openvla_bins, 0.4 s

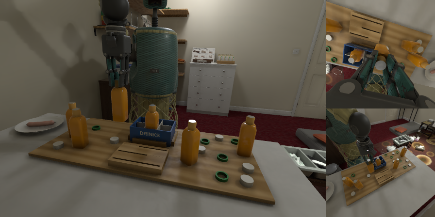R -157 -99 592, -3 95 32, -97 -11 22, 24. Camera 373, 3 -95 -32

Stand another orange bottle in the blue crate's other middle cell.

176 75 146 127 131 129 0
